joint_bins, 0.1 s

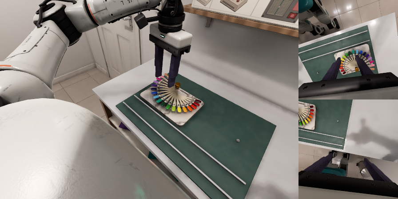R joints 117 42 -79 116 -58 106 -99, 326 -152 301, 0 0 -100, 0 -100 0, 128. L joints 98 55 -79 102 -82 106 -143, 446 279 208, 0 0 -100, 21 98 0, 60. Torso joints 388. Base. Camera 128 55 498, 50 48 -72, 69 -73 0

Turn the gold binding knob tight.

done
